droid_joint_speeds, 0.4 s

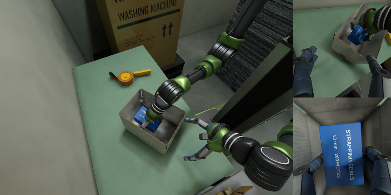R joints -18 13 86 -4 -55 159, 622 -91 915, 17 -25 -95, -83 -56 0, 74, tips 0 -44 145, 12 46 147, -12 46 147. L joints 4 -1 114 63 -98 68, 521 92 1032, 49 -40 -77, -42 -88 19, 126, tips 0 72 146, 12 -71 147, -12 -71 147. Torso joints 729. Base. Camera 700 182 1553, -16 -53 -84, -93 36 -5

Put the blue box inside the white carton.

[0.00, 0.02, -0.37, -0.02, 0.34, 0.03, 0.54, 0.000, 0.000, 0.000, 0.000, 0.000, 0.000, 0.000, 0.000, 0.000, 0.06, 0.01, 0.07, 0.12, 0.68, 1.46, 0.01, 0.000, 0.000, 0.000, 0.000, 0.000, 0.000, 0.000, 0.000, 0.000, 0.000, 0.000, 0.000, 0.000]
